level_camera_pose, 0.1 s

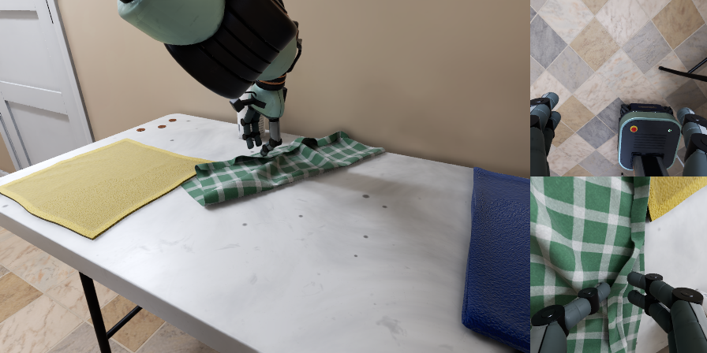R -17 290 696, -15 97 20, -59 -25 77, 19, tips 0 -18 145, 12 18 146, -12 18 146. L -824 319 531, 0 100 0, 97 0 25, 126, tips 0 75 145, 12 -74 147, -12 -74 147. Camera 1078, -1 47 88, 100 2 0
R496573424485597520441475577019t500500500i500500500m500500500 L294580383500600500597500525126t500500500i500500500m500500500

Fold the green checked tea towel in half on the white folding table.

R492570418487598516441479578013t500503500i500499500m500499500
